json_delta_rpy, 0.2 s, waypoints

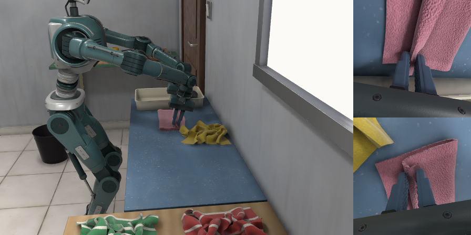R 472 -258 827, -27 1 -96, -96 1 27, 14. L 485 -60 829, -25 0 -97, -97 1 25, 10. Base. Camera 315 -1718 1428, 10 93 -37, 99 -11 -2

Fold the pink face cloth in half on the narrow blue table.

{"right": {"position": {"x": 6.8, "y": -0.3, "z": -2.3}, "rotation": {"roll": 0.0, "pitch": -0.6, "yaw": 0.0}, "grip": 0.32}, "left": {"position": {"x": 7.5, "y": -0.4, "z": -2.7}, "rotation": {"roll": -0.1, "pitch": -0.6, "yaw": -0.1}, "grip": 0.33}, "base": {"forward": 0.0, "left": -0.2, "turn_left": 0.0}}
